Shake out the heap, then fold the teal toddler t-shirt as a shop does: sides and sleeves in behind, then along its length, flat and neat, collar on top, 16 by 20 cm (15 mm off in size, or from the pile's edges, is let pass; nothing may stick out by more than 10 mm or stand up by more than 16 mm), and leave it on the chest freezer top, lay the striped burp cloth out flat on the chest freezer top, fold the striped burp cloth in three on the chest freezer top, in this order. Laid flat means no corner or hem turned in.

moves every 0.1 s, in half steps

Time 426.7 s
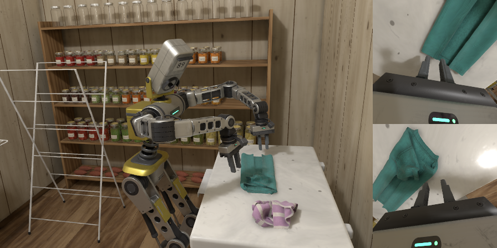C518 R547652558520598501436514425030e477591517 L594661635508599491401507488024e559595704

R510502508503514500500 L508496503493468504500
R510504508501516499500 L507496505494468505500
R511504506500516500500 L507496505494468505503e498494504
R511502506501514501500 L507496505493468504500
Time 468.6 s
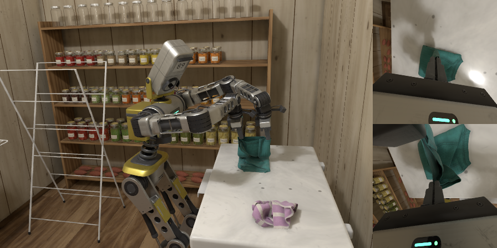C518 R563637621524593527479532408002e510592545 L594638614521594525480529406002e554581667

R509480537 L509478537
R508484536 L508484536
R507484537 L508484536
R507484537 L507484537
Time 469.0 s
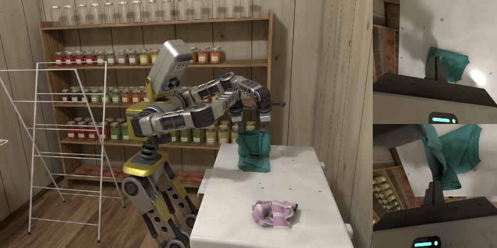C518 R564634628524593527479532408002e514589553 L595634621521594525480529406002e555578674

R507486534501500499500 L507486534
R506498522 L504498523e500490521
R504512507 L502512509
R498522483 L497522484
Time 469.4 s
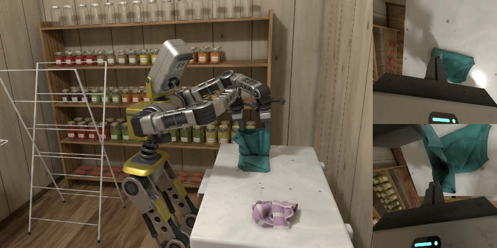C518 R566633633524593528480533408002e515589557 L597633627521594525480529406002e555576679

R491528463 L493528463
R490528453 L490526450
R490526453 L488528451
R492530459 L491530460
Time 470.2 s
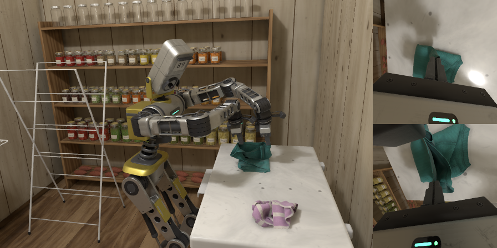C518 R562645617524593528480533408002e509596542 L593646611521594525480529406002e554585663

R499508493499500501500 L499506493
hold
hold
L500500500
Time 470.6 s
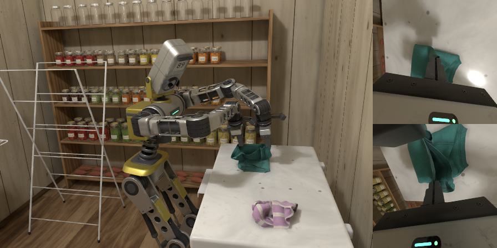C518 R562646617524593527480532408002e509596541 L593646610521594525480529406002e554585662

hold
hold
hold
hold
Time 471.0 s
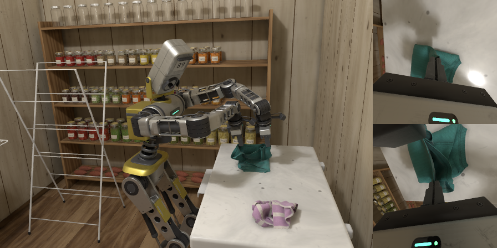C518 R562646617524593527479532408002e509596541 L593646610521594525480529406002e554585662

hold
hold
hold
R502484514500500497500 L504484513497500500500
R504470529499502493500 L506470527496502501500
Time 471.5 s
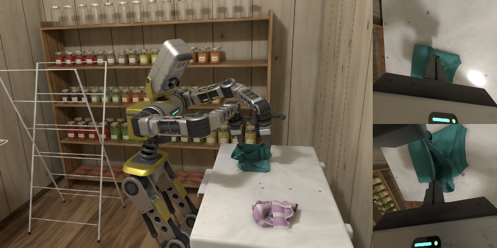C518 R562645617525593527480533408002e509596542 L593645611521595524480529406002e554584664

R505462536499502490500 L507462534496502501500
R507462534499502490500 L505464536496500501500
R508464539 L508464539493500501500
R510466547 L509466546490500504500
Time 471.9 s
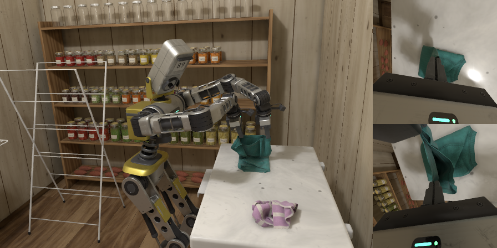C518 R563638624530592526480533408002e512591548 L594638617521595521479526406002e556580674

R510468550 L510468550490500504500
R512468549 L510470550489500502500
R511476552 L511476552486500502500
R511484557501500499500 L513484556483500505500
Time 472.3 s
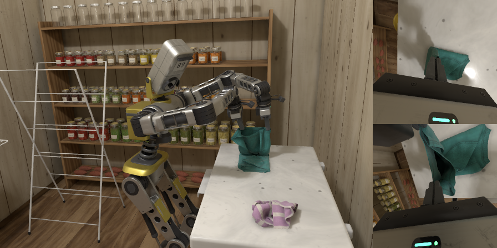C518 R566631636530592526480533408002e516588558 L597631629519598511479515404002e556577688

R512488559 L511488557483500505500
R513490556504500499500 L510490556483500505500
R509500551506500500500 L510500553483500505500
R510510547507500499500 L510512547484500503500e490514563
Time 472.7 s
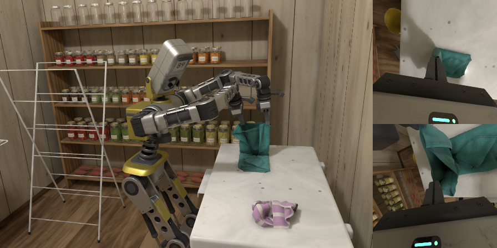C518 R568630648531591528480535408002e519587568 L600629641515599498478502402002e555579704

R510516547506500497500 L510518544484500503500e487512557
R509516546506500497500 L509516546484500503500e487520557
R509516546506500497500 L510514547484500503500
R510518544507500499500 L509516546486500502500
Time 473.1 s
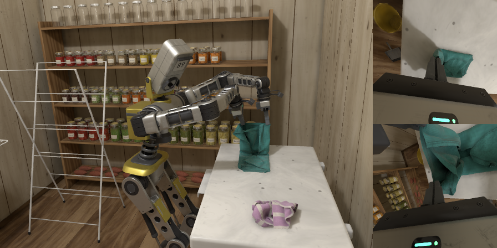C518 R571633658532589532481539410002e521590576 L602633651513598487478490403002e552583716

R508524541511500498500 L508524541487500504500
R508532539513500496500 L508534539487500504500
R509536537516500497500 L509538537487500504500
R508538539516500497500 L508538539489500502500
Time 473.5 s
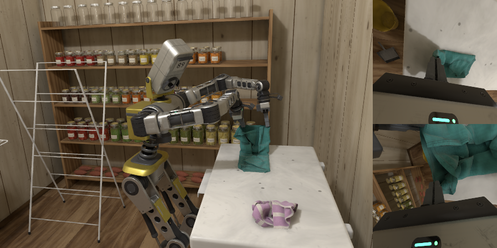C518 R573639666533585540482548414002e522595580 L604639659511597477479480404002e550589726

R507538537516500497500 L508538539489500502500
R507536537516500497500 L508538536489500502500
R505536530513500496500 L507538532490500501500
R504538523511500498500 L504538523493500501500
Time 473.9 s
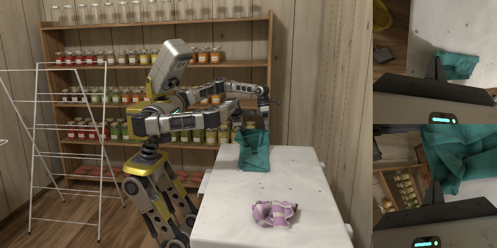C518 R574647674535580549483557419002e523602582 L605647667509595469479472406002e546595732

R505538517510500499500 L503538519493500501500
R505540517509500498500 L503538519494498503500
R503540519509500498500 L505540520494500503500
R503538519509500498500 L505538517494500500500
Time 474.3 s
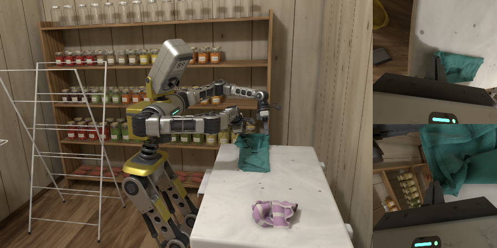C518 R575656678537576554484563424002e523609584 L606656671508593465480467408002e545599735

R504538513509500498500 L502538514
R501538510507500499500 L501538510
R501538507 L502538509
R501534507504500499500 L502534509
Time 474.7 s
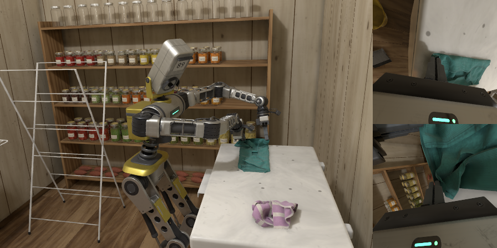C518 R576664680537573558484566427002e522615585 L607664673508593464480466408002e545602736

R501520504 L501522504
hold
R500500500 L500500500
hold
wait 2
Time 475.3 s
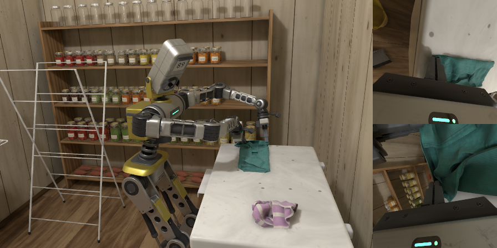C518 R576666681538572559485567428002e522617585 L607667674509593464480466408002e545603736

R501500501500502500508 L500498500499500501508
R501502501499502501518 L500498503499500501518
R501502501 Le501494499
R501498501 L501498504
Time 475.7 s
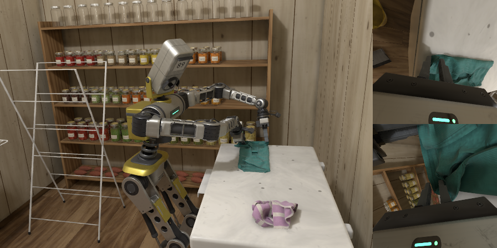C518 R576667681538572558484567427020e522616586 L607667675508593463480465408020e544602736

R500484500 L503484506
R499470496499500501504 L501470510500500500504
R499460493 L502462511
R498460489496500501496 L502464511
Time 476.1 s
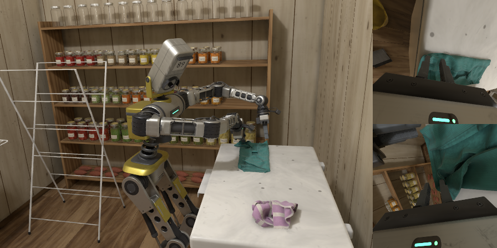C518 R576661681537573557483566427024e522613585 L607661676508593463480465408024e544601737

R498468467489500502500 L498468504504504499500
R497474443483500505497 L495474497507508496503
R495476432480500505500 L492476491509512495500
R495478429478498506496 L492478491509512495500
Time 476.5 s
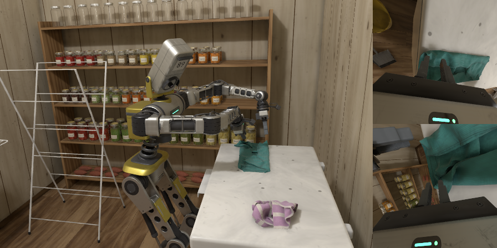C518 R575656672536579551482559421017e523606579 L607656677508594466476469408027e543599737

R495480432478498506500 L493476493507512496500
R497478430478500506497 L493476493507510496503
R495478432478500506500 L492476494509510495500
R495480429477500507500 L490478492509512495500
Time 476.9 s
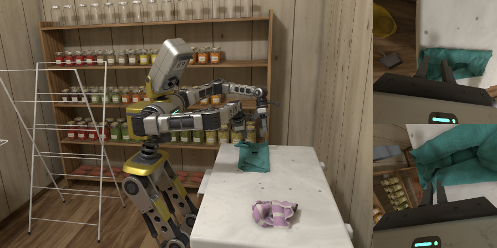C518 R574651657532587538480545413010e522599573 L605651675509595471467475409030e544597736

R498496423480498507500 L492486491506514495500
R502512418483498508500 L491494490504514496500
R502520415484500509500 L491496490504514496500
R502520418484500509497 L491496490504516496500
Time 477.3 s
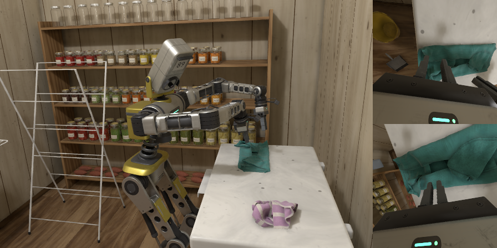C518 R573651639526594524479530407010e520597565 L603648673510596475456481412030e544596735

R503520417484498509500 L489496491504516496500
R503520414484498509500 L489498491504516496500
R502520415484500509500 L491496490504514496500
R500520416484500509495 L491496490504514496500e500492497
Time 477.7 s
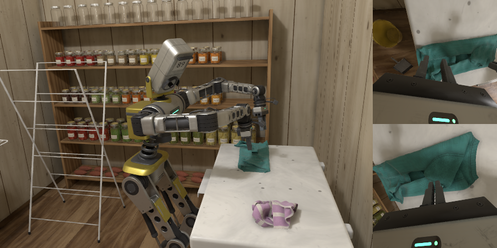C518 R574656621519597513478518404004e518597557 L601647671510597477446486417030e544595735

R502520415484500509500 L491496490504516496500e500486494
R503518414484500509500e490494477 L489496491504516496500e502492496
R502518415484498509500 L489496491504514496500
R501516424484498509500 L490498492504514496500
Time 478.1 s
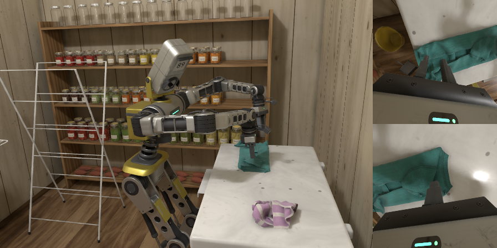C518 R574659602513599502478505403000e515597552 L598646669511597479436490423030e544593734

R501514450 L495498494
R500504482496500501500
hold
hold
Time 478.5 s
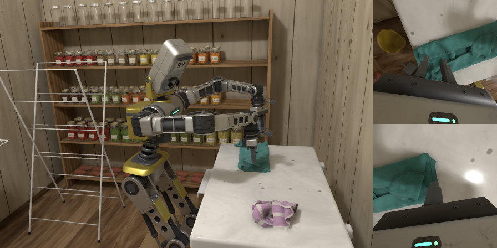C518 R574661596510599498478500402000e514597550 L598646668511597480433492426030e545593734

R507508526501502501500
R511516552501504504500
R512520564501504504500
R511518557501504504500
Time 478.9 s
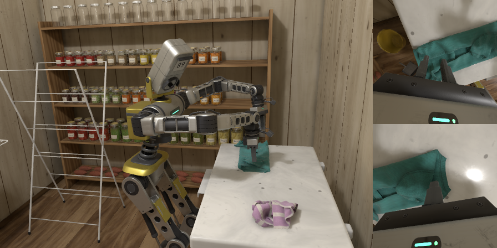C518 R576664605508600498476500403000e518599558 L598646668511597479434492426030e545593734

R505518536
R502518514
R501520501501500501500
R501520501
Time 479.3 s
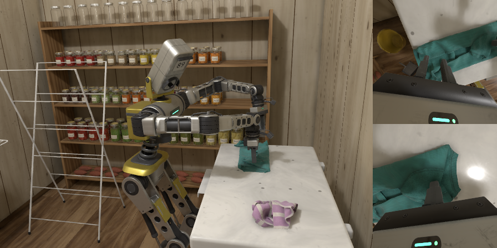C518 R576668609506600499475500403000e520602563 L598646668511597479434492426030e545593734

R500520503
R501518501
R500512500
hold
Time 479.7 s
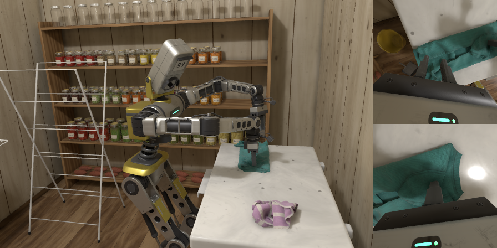C518 R577671610506600499475500403000e520604563 L598646668511597479434492426030e545593734

hold
hold
R497500479500500503500
R492500456
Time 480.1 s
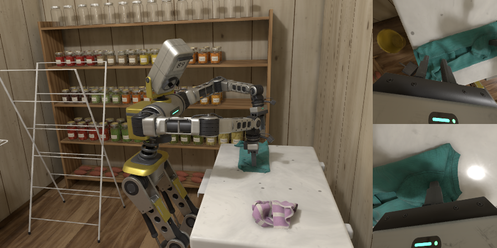C518 R576671607505600499475500403000e520604562 L598646668511597479434492426030e545593734

R492500446
R492502446
R491502449
R490500447
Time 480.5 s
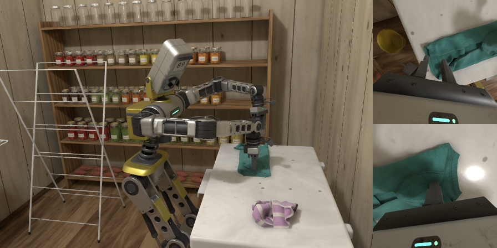C518 R574671596505600499475500403000e516603553 L598646668511597479434492426030e545593734

R490500447
R490500447
R491500449
R491500449
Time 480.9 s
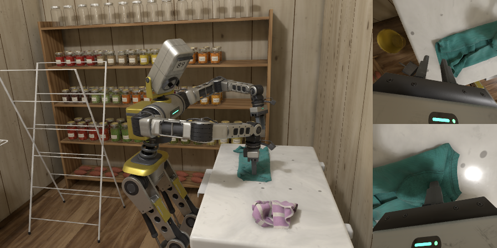C518 R572671584505600499475500403000e512603545 L598646668511597479434492426030e545593734

R491502451
R492502456
R494500460
R494500460
